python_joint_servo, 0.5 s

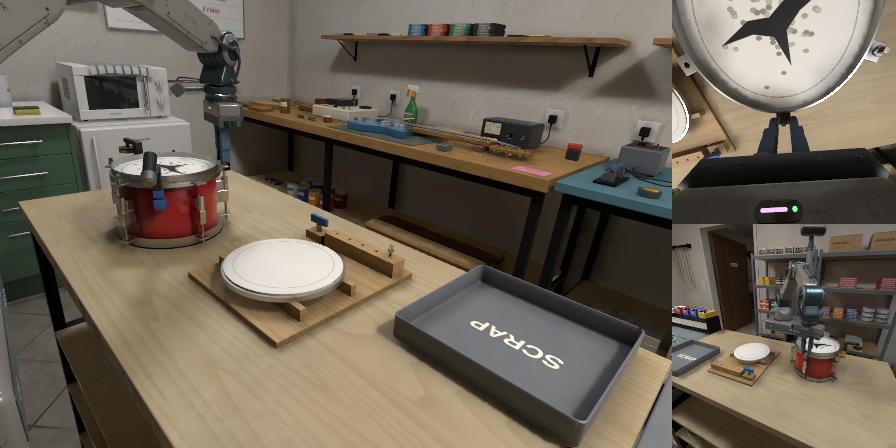R joints -40 52 -9 60 8 68 38, 600 384 158, 1 0 -100, 12 99 0, 16. Torso joints 571. Base. Camera 198 -491 381, 60 70 -37, 77 -63 6
arm.servo_j([-0.696, 0.910, -0.160, 1.045, 0.132, 1.191, 0.667])
arm.gripper.move(0.016)
torso.move(0.571)
base.move(0.000, 0.000, 0.000)

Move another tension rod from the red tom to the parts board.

arm.servo_j([-0.697, 0.911, -0.160, 1.044, 0.133, 1.191, 0.668])
arm.gripper.move(0.000)
